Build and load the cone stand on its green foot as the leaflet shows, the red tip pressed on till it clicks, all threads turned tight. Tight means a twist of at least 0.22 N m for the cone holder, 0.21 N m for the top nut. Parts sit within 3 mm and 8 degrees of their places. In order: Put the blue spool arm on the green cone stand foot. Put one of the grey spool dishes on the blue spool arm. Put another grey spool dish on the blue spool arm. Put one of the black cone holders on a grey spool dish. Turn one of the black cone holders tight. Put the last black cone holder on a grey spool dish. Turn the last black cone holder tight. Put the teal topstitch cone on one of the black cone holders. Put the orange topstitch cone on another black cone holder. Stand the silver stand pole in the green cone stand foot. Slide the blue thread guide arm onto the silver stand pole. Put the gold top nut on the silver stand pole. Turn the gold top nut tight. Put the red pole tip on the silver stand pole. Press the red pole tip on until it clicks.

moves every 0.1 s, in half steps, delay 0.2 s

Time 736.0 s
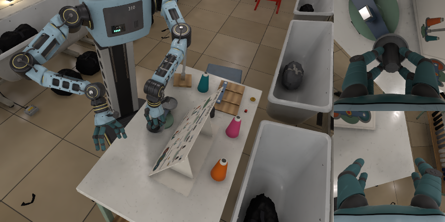C548 R447705387527577442444464426105t518439631i519561631m481561631r481439631e360650441 L491718424499600499563500422026t519525630i519483631m481492631r481514632e521641493

L506502508503506499500m500515493r500479491
L506502508503542499500
L506502508501586498500
L506502508501620498500i500515494
L506502508501626498500e496500499
L504502506501594498500e494498498
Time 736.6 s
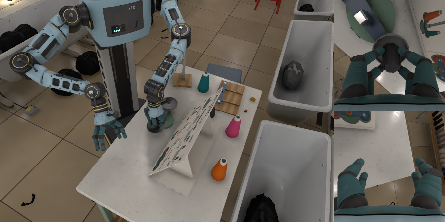C548 R447705387527577442444464426105t518439631i519561631m481561631r481439631e360650441 L491718425500600500530500404025t519525630i519483631m481492631r481514632e521642493

hold
hold
hold
hold
L503502503500522500500
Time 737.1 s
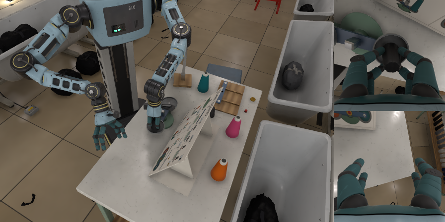C548 R447705387527577442444464426105t518439631i519561631m481561631r481439631e360650441 L491718425500600500489500401025t519525630i519483631m481492630r481514632e520641493

L503500503500540500500
L503500503500540500500
hold
hold
hold
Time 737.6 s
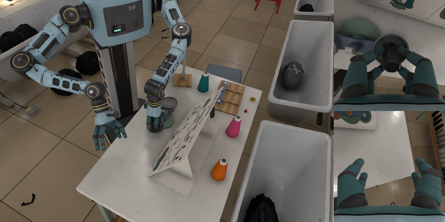C548 R447705387527577442444464426105t518439631i519561631m481561631r481439631e360650441 L491718425500600500470500405025t519525630i519483631m481492630r481513632e521641493

hold
L502502501501498498500t500496499i500508497m500507497r500490496
L500502500501490498500t500501500i500501500m500501500r500501500
L500502500498454499500t500502500i500498500m500498500r500502500
L502502501498416499500t500504500i500496500m500496500r500504500
L502502501498386499500t500504500i500496500m500496500r500504500e495500496
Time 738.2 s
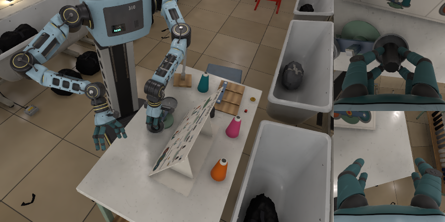C548 R447705387527577442444464426105t518439631i519561631m481561631r481439631e360650441 L491718425500600500476501403029t519526630i519481631m481491631r481515632e520641493

L504502501500374500500
L503500503500370500500t500498500m500498500r500504500
L503500503500370500500t500494500r500504500
L502500505500370500500e496500499
L502500505500376500500t500497500
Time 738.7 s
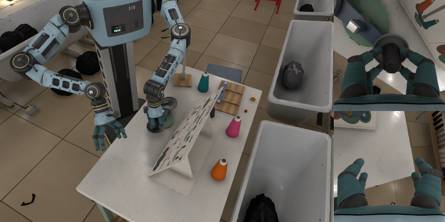C548 R447705387527577442444464426105t518439631i519561631m481561631r481439631e360650441 L491719424500600500550500413034t519528630i519477631m481487631r481518632e520642493

L502500505500410500500t500498500
Lr500501501
Lt500498500
hold
hold
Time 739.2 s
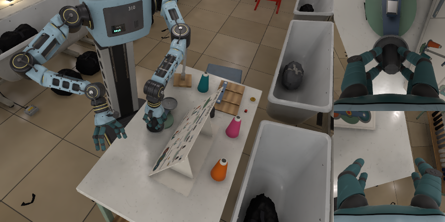C548 R447705387527577442444464426105t518439631i519561631m481561631r481439631e360650441 L491719424500600500593499462031t519524631i519477631m481486631r481520632e520642492

Lm500501499
Lt500498499
Lm500502499
Lr500499500
L502500507
Lt499502501i500505500m500504500r500492499
hold
Li500505500m500504500
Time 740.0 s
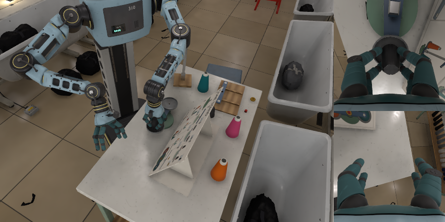C548 R447705387527577442444464426105t518439631i519561631m481561631r481439631e360650441 L491719424500600500593500463030t519523630i519477631m481485631r481520632e520642493

Li500501500m500500499r500492499
Lm500500499r500491499
Lr500491498
Li500501499m500501500r500490498
Lm500501500r500490498
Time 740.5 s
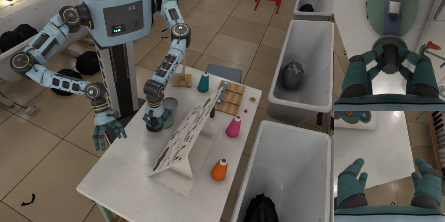C548 R447705387527577442444464426105t518439631i519561631m481561631r481439631e360650441 L491719424500600500593500463030t518525631i519479632m481483631r481516633e520641493

Lm500501500
Li500501499r500490498
Lm500502499r500491498
Lt500495499i500508498m500509497r500488495
Lt500491498i500515496m500516495r500482492
Lt500489497i500519494m500519493r500479490
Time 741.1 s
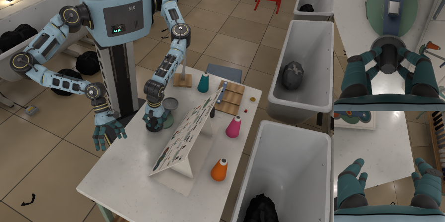C548 R447705387527577442444464426105t518439631i519561631m481561631r481439631e360650441 L491719424500600500593499463031t518524631i519477631m481481632r481513633e520641493

Lr500479490
Lt500494498
L502502507502510501500
L502502507502542501500
L502502507502576501500
L502500507500602500500
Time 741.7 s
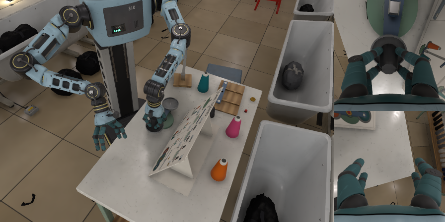C548 R447705387527577442444464426105t518439631i519561631m481561631r481439631e360650441 L491719424500600500590500457024t518519630i519479631m481484631r481513633e519642493

L504500508500610500500e499498497
L504500508500612500500
L504502508500614500500
L504502508501614498500
L504502508501604498500
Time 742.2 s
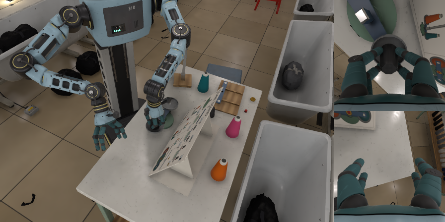C548 R447705387527577442444464426105t518439631i519561631m481561631r481439631e360650441 L491719424500600500536500407024t518520630i519479631m481485631r481513633e520641493

L504500508501570498500
hold
L502500505
Lm500513494
hold
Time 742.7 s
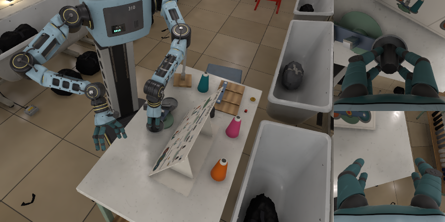C548 R447705387527577442444464426105t518439631i519561631m481561631r481439631e360650441 L491719425500600500490500401024t518520630i519480631m481486631r481514633e520642493

hold
L502500505500516500500
L502500505500538500500e494496494
L502500505500542500500
hold
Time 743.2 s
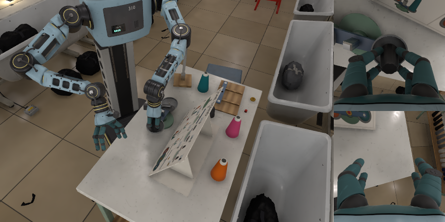C548 R447705387527577442444464426105t518439631i519561631m481561631r481439631e360650441 L491719424500600500482500402024t519520630i519480631m481486630r481514633e520642493

hold
hold
hold
L502500507t500496499i500511497m500508497r500485494
L501500509500490500500t500499500i500502500m500502500r500497499
L501500509502454501500t500501500i500498500m500498500r500502500
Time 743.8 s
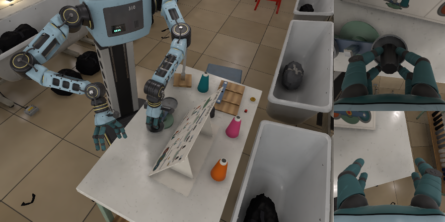C548 R447705387527577442444464426105t518439631i519561631m481561631r481439631e360650441 L491719425500600499470499405025t519521630i519480631m481486630r481514633e520641493

L502500507502412501500t500503500i500496500m500496500r500503500
L502500507502382501500t500504500i500495500m500495500r500504500
L501500504500370500500e494500498
L501500504500366500500i500498500r500502499
L501500504500366500500
